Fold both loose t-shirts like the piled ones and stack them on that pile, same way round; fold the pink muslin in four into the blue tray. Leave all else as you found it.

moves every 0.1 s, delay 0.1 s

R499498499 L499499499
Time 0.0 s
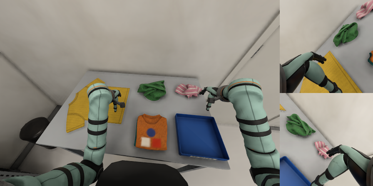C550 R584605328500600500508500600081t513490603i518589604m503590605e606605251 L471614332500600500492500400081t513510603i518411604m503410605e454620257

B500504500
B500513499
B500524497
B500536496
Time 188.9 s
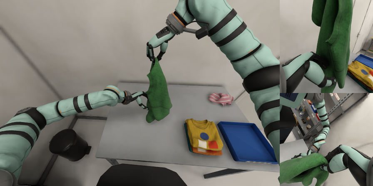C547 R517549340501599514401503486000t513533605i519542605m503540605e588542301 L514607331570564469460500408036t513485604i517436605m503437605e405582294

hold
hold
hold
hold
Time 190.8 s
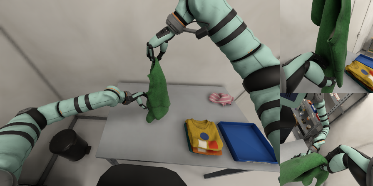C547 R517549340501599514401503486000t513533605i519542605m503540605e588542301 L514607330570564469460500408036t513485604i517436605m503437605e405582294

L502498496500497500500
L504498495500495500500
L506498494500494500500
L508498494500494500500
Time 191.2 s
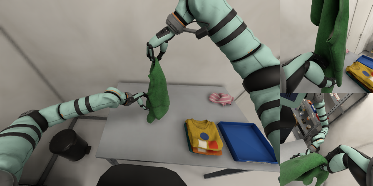C547 R517549340501599514401503486000t513533605i519542605m503540605e588542301 L515606329572564473465499406039t513486604i517435605m503435605e406584293

L509498495500494500500
L510498496501494500500
L510499497501494500500
L509499496500495500500
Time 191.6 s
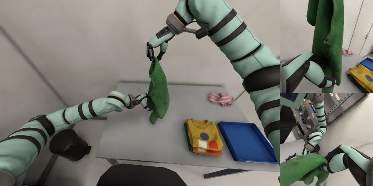C547 R517549340501599514401503486000t513533605i519542605m503540605e588542301 L519606328574564480474500403039t513487604i517435605m503435605e410590292

L508498496500496500500
L507498498
L505499498500498500500
hold
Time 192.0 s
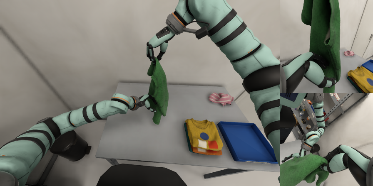C547 R517549340501599514401503486000t513533605i519542605m503540605e588542302 L522606328575564484479500402039t513487604i517435605m503435605e415594291

hold
hold
hold
hold
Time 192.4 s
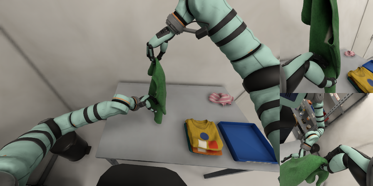C547 R517549340501599514401503486000t513533605i519542605m503540605e588542301 L523606327575564484480500402039t513487604i517435605m503435605e415595291

hold
hold
hold
hold
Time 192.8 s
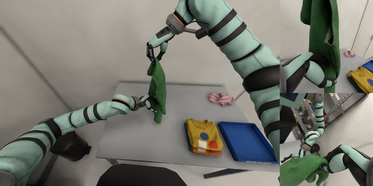C547 R517549340501599514401503486000t513533605i519542605m503540605e588542301 L523606327575564484480500402039t513487604i517435605m503435605e415595291

hold
hold
hold
hold
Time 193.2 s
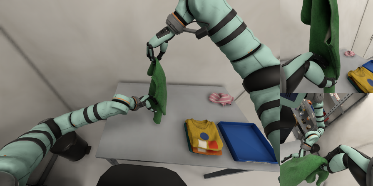C547 R517549340501599514401503486000t513533605i519542605m503540605e588542301 L523606327575564484480500402039t513487604i517435605m503435605e415595291

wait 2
L498498498
L496498496500499500500
L494499494500498500500
L493499494500498500500
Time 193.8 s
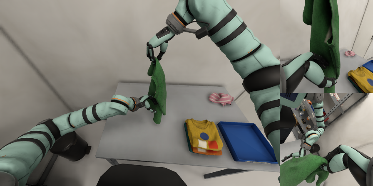C547 R517549340501599514401503486000t513533605i519542605m503540605e588542301 L521606327575564485481500402039t513487604i517435605m503435605e415595290

L492498496500498500500
L491498497500498500500
L490499498
L490499499500498500500
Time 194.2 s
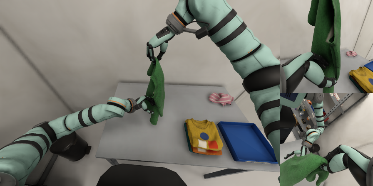C547 R517549340501599514401503486000t513533605i519542605m503540605e588542302 L518606325575564487484500401039t513487604i517435605m503435605e412596288

L491499500
L492499500500499500500
L494498500
L496498500500499500500
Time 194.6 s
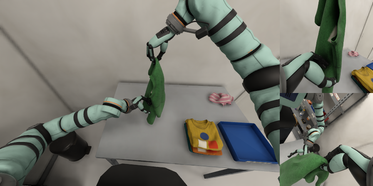C547 R517549340501599514401503486000t513533605i519542605m503540605e588542302 L514606326576564489486499401039t513487604i517435605m503435605e408596286

hold
hold
hold
hold
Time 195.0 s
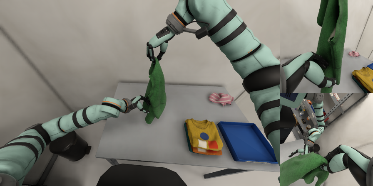C547 R517549340501599514401503486000t513533605i519542605m503540605e588542302 L513606326576564489487499401039t513487604i517435605m503435605e408595285

hold
hold
hold
hold
hold
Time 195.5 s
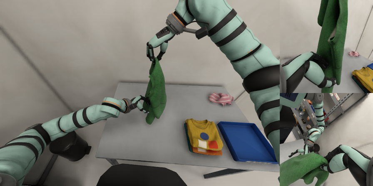C547 R517549340501599514401503486000t513533605i519542605m503540605e588542302 L513606326576564489487499401039t513487604i517435605m503435605e408595285

hold
hold
hold
hold
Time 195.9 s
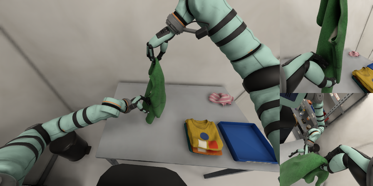C547 R517549340501599514401503486000t513533605i519542605m503540605e588542302 L513606326576564489487499401039t513487604i517435605m503435605e408595285

hold
hold
hold
hold
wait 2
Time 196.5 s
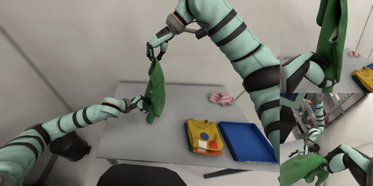C547 R517549340501599514401503486000t513533605i519542605m503540605e588542302 L513606326576564489487499401039t513487604i517435605m503435605e408595285

hold
hold
hold
hold
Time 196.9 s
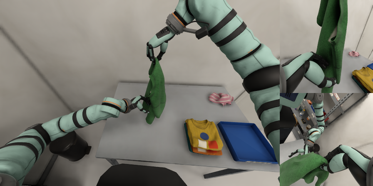C547 R517549340501599514401503486000t513533605i519542605m503540605e588542302 L513606326576564489487499401039t513487604i517435605m503435605e408595285

hold
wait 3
R500499499501501500500 L498499499
R500499499501504501500 L496498500501501500500
R500498498500506501500 L494497501
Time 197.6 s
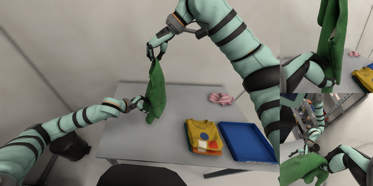C547 R517549340501599514401503487000t513533605i519542605m503540605e588542301 L513606326576564489487499401039t513487604i517435605m503435605e407595285

R501498498500508501500 L492498501500501500500
R500498498500509502500 L491498501500502500500
R500499499500510502500 L490497502500502500500
R501499499500511501500 L490497502
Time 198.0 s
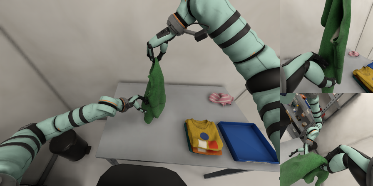C547 R517549340501599514400501499000t513533605i519543605m503540605e590543301 L509606327576564488484500401039t513487604i517435605m503435605e404593285

R501498499500510501500e503503499 L490497502500502500500
R500498498500510502500 L490497502
R500499498500510502500 L491497502500502500500
R500498498500509501500 L491497501
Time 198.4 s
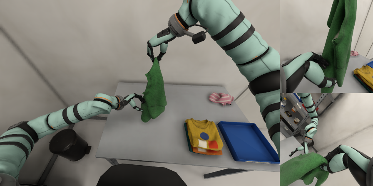C547 R517549340501599514401499515000t513533605i519543605m503540605e592543300 L505605328575564486482500402039t513487604i517435605m503435605e399589284

R500498499500508501500 L493498501500501500500
R501498499500506501500 L495498500500501500500
R501499498500504501500 L496498500
hold
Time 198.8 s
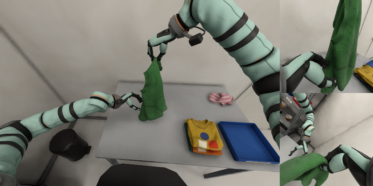C547 R517549340501599514404497527000t513533605i519543605m503540605e594543299 L501604329575564484480500402039t513487604i517435605m503435605e396586284

hold
R500498499
hold
hold
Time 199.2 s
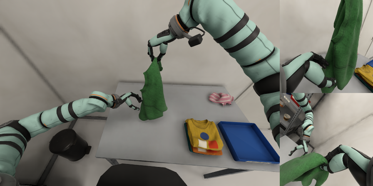C547 R517549340501599514404497528000t513533605i519543605m503540605e594543299 L501604329575564484480500402039t513487604i517435605m503435605e396585284

hold
hold
hold
hold
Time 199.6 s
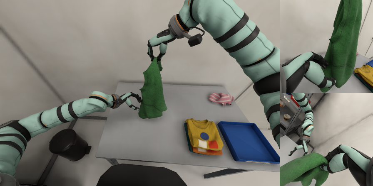C547 R517549340501599514404497528000t513533605i519543605m503540605e594543299 L501604329575564484480500402039t513487604i517435605m503435605e396585284

hold
hold
hold
hold
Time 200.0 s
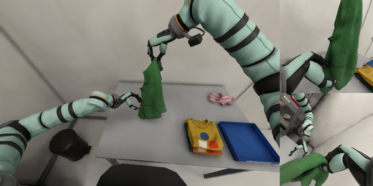C547 R517549340501599514404497528000t513533605i519543605m503540605e594543299 L501604329575564484480500402039t513487604i517435605m503435605e396585283

hold
hold
hold
hold
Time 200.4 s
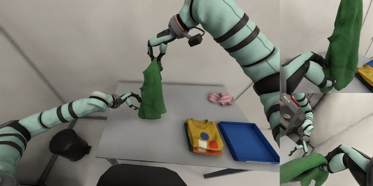C547 R517549340501599514404497528000t513533605i519543605m503540605e594543299 L501604329575564484480500402039t513487604i517435605m503435605e396585284

hold
hold
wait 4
L502499500
L503499501
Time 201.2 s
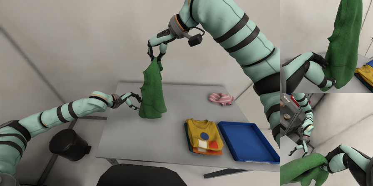C547 R517549340501599514404497528000t513533605i519543605m503540605e594543299 L501604329575564484480500402039t513487604i517435605m503435605e396585284

L505498502
L507498501
L508499498
L509499496
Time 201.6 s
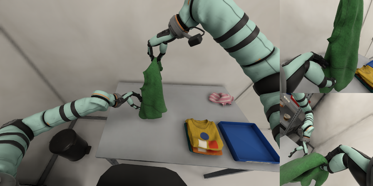C547 R517549340501599514404497528000t513533605i519543605m503540605e594543299 L503604330575564484480500402039t513487604i517435605m503435605e398586285

L509498496
L508498495
L507499495
L506499495
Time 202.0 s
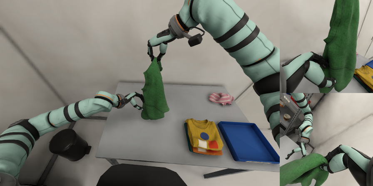C547 R517549340501599514404497528000t513533605i519543605m503540605e594543299 L507604329575564484480500402039t513487604i517435605m503435605e401588286

L505498496
L504498497
hold
hold
